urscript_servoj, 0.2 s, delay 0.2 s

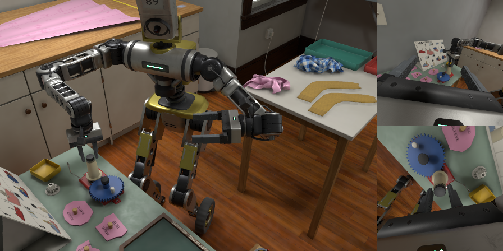R joints 88 26 -86 89 -92 93 16, 474 -88 132, 0 0 -100, 73 -68 0, 36. L joints 30 56 9 92 130 -79 126, 454 311 360, 36 -93 -7, -93 -35 -9, 110. Torso joints 340. Base. Camera 1176 589 931, -74 -31 -59, -39 92 0
servoj([1.5322, 0.4570, -1.4971, 1.5579, -1.6034, 1.6252, 0.2745]) # right
rq_move(173) # right
servoj([0.5299, 0.9797, 0.1563, 1.6070, 2.2672, -1.3861, 2.1917]) # left
rq_move(0) # left
set_torso([0.340])
set_base([0.000, 0.000, 0.0000])

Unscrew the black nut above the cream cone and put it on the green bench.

servoj([1.5205, 0.4575, -1.4812, 1.5613, -1.6163, 1.6340, 1.1632]) # right
set_base([0.000, 0.000, 0.0002])
